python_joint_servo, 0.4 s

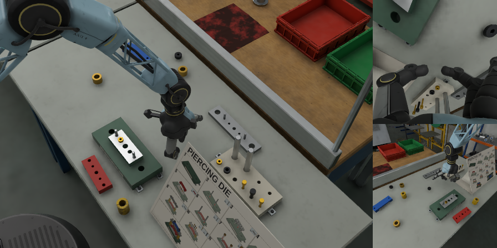R joints 11 43 5 106 -14 29 -40, 712 -102 933, 3 -7 -100, 71 70 -2, 28, tips 0 -27 158, 30 125 157, 0 24 160, -30 125 157. Torso joints 607. Base. Camera 389 -820 2118, 26 54 -80, 90 -43 0
arm.servo_j([0.193, 0.755, 0.084, 1.848, -0.250, 0.510, -0.695])
arm.gripper.move(0.028)
arm.move_thumb(0.000, -0.027, 0.158)
arm.move_index(0.030, 0.125, 0.157)
arm.move_middle(0.000, 0.024, 0.160)
arm.move_ring(-0.030, 0.125, 0.157)
torso.move(0.607)
base.move(0.000, 0.000, 0.000)

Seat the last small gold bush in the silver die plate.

arm.servo_j([0.231, 0.876, 0.070, 1.620, -0.283, 0.573, -0.760])
arm.move_thumb(0.000, -0.026, 0.158)
arm.move_index(0.030, 0.124, 0.157)
arm.move_ring(-0.030, 0.124, 0.157)
